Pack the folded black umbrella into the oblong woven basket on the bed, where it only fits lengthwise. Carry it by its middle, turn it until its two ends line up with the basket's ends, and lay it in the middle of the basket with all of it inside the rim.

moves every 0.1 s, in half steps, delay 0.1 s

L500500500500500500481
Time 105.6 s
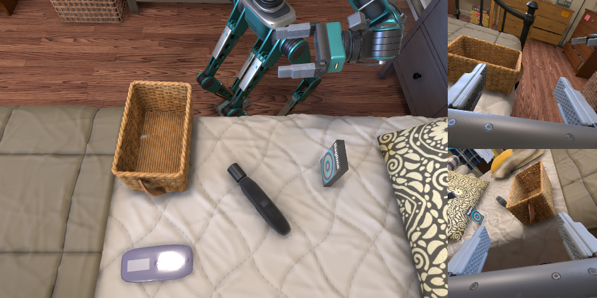C563 R439626437526527407409538486094e457652540 L531619373402518503501491600094e618644427

L502498496503500506500
L501496492508500513500
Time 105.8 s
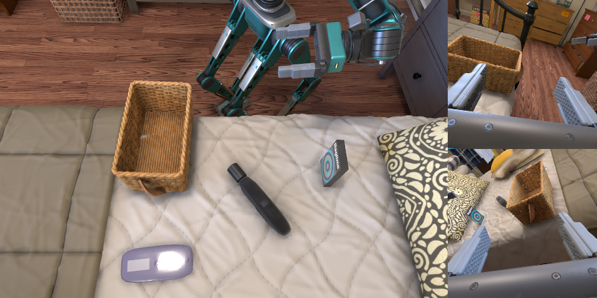C563 R439626437526527407409538486094e457652540 L531619373402518503501490600090e618644427

L502494484513502525500
L505492477520502534500
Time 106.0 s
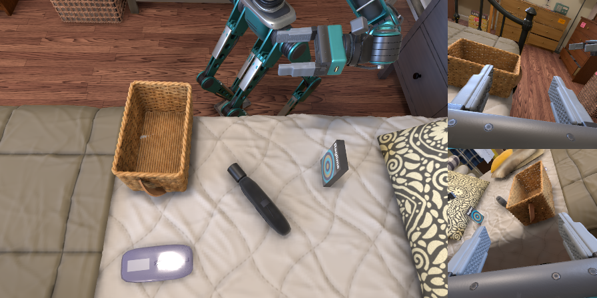C563 R439626437525527407409538486094e457652540 L531618371401511504502487599075e617645427

L507490471524498537500
L507490469529496539500
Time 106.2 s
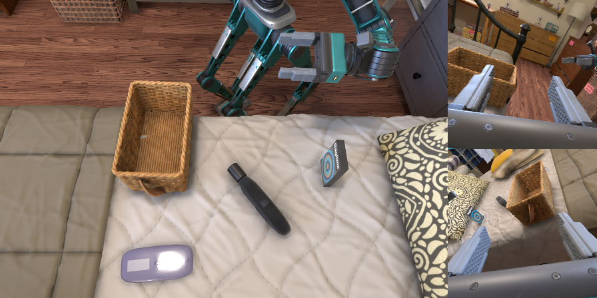C563 R439626437525527407409538486094e457652540 L532617368400497505505479598075e613649428

L508492465531496541500
L510494463533494539500
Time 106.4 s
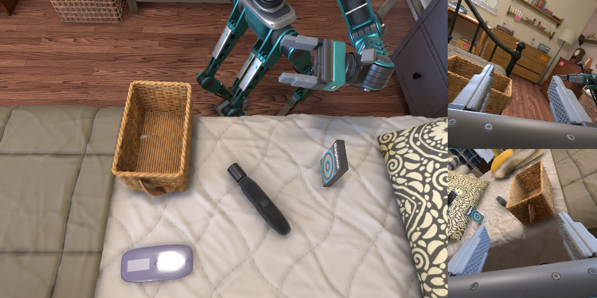C563 R439626437525527407409538486094e457652540 L532616366401485503507472596075e609653429

L508494461532490537500
L507496459534488534500
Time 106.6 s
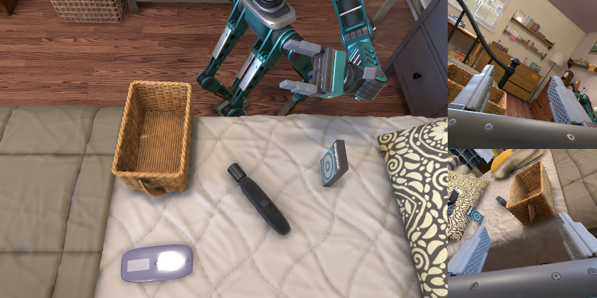C563 R439626437525527407409538486094e457652540 L533616362404471498510461592075e604656430

L509500455536488532500
L509502453540484530500
